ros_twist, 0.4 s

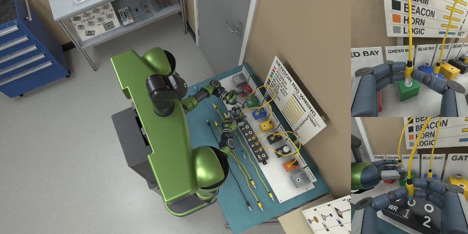R 480 118 935, 92 38 -11, 39 -92 2, 7, tips 0 -11 125, 12 14 130, -12 13 130. L 571 181 942, 90 -43 -10, -43 -90 -2, 7, tips 0 11 124, 12 -14 130, -12 -14 130. Base. Camera 8 -379 2434, 6 40 -92, 92 -39 -11

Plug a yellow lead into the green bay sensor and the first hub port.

right_twist: {linear: {x: 0.012, y: 0.006, z: -0.012}, angular: {x: 0.00, y: -0.03, z: -0.01}}
right_gripper: {position: 0.000}
right_thumb: {thumb_x: 0.000, thumb_y: 0.000, thumb_z: 0.000}
right_index: {index_x: 0.000, index_y: 0.000, index_z: 0.000}
right_middle: {middle_x: 0.000, middle_y: 0.000, middle_z: 0.000}
left_twist: {linear: {x: 0.020, y: -0.009, z: -0.012}, angular: {x: 0.00, y: -0.02, z: 0.01}}
left_gripper: {position: 0.000}
left_thumb: {thumb_x: 0.000, thumb_y: 0.000, thumb_z: 0.000}
left_index: {index_x: 0.000, index_y: 0.000, index_z: 0.000}
left_middle: {middle_x: 0.000, middle_y: 0.000, middle_z: 0.000}
cmd_vel: {linear: {x: 0.000, y: 0.000}, angular: {z: 0.000}}
